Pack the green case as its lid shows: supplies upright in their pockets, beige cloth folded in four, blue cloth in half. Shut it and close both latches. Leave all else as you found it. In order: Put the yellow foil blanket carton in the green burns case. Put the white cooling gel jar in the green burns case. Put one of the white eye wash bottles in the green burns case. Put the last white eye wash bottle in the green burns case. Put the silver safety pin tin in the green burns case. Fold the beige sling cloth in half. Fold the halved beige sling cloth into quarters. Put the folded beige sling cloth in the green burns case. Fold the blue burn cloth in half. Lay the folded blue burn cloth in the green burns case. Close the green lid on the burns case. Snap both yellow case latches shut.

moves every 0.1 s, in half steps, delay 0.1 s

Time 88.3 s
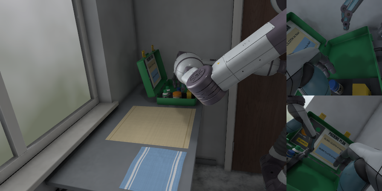C521 R588610609444580523425440529090t521503653i530613655m506613654e736591535 L550618579495600504519505402070t521487653i530396655m506396654e551566437

R464498408505466485500e507474562 L471424458498506499500e461460463
R463498406505464485500e497476566 L457446433499510498500e458462438
R463498406505464485500e489480568 L444472415499510498500
R463498406505464485500 L441492410499512498500
R463498406505464485500 L439500411497512497500
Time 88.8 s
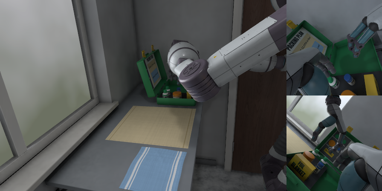C521 R578610584451586512413450499090t521503653i530613655m506613654e736586550 L542600566495600503513504401070t522487653i530396655m506396654e542558424

R463498406505464485500 L434500412497512497500
R462498408505464485500e443496565 L428500418499512498500
R463498406505464485500 L423502423499512498500
R463496406505464483500 L415502429497512497500
R463496406505466483500 L410500438499510498500
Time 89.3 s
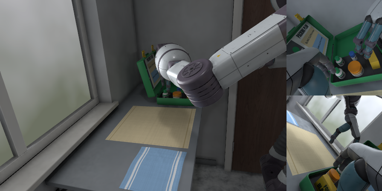C521 R570610561460592503412462472090t521503653i530613655m506613654e724584566 L526600546497600502503502400070t522487653i530396655m506396654e537552404

R462498408503466484500e405510541 L405500447499510498500
R463500406503464484500e397514530 L403502453499510498500
R461498405505464485500e389514524 L401500461498508499500
R461496405505464485500e381516513 L398502464498508499500
R461498405503464484500e379518502 L398502464498508499500
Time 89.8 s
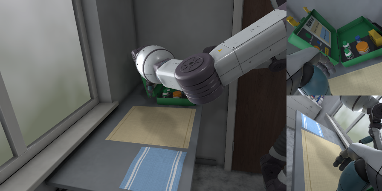C521 R560610533475597498423479440090t521503653i530613655m506613654e698587577 L499600530499600501492501400070t522487653i530396655m506396654e534546398

R462498403505466485500e376516491 L400504464498508499500
R462496403505466483500e372514481 L401512467498508499500
R462498403505466483500e371512472 L405526468498508499500
R461512405505466485500e379510465 L427560472498508501500
R464526408503466484500e392510458 L447582480
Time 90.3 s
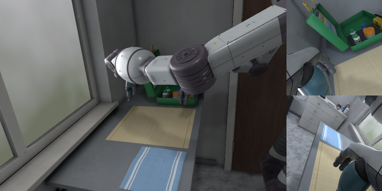C521 R550610508491600498443493418090t521503653i530613655m506613654e665591574 L472602521500600500484500401070t522487653i530396655m506396654e532542408

R471550429501474488500 L472592490499502502500
R482574453502484492500 L491596495
R492574477501492498500 L502580501
R498556491 L503554503
R502530501 L502528501
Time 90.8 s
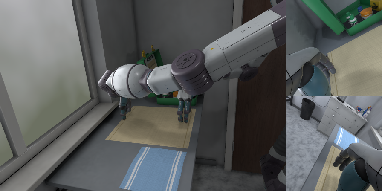C521 R544623492501600501461501408090t521503653i530613655m506613654e648594564 L464624518501600500481500402070t522487653i530396655m506396654e535548420

L502514499498500501500
R500500500500500500500
R500500500 L500500500
hold
hold
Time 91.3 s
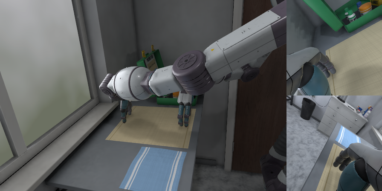C521 R544628491500600500461500408090t521503653i530613655m506613654e649594564 L464629518500600499481499402070t522487653i530396655m506396654e536549421

Lt500503500i500497500m500497500
Lt500507500i500494500m500494500
Lt500510500i500491500m500491500
hold
hold
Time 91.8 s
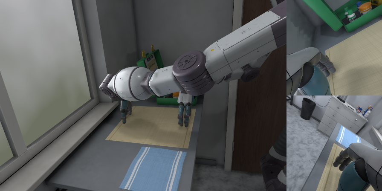C521 R544629491500600500461500408090t521503653i530613655m506613654e650594564 L464629518500600499481499402082t521493653i530391655m506391654e536549421

hold
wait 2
R500504500 L500504500
R500514500 L500514500
R500522500 L502522501
R500522500 L500524500
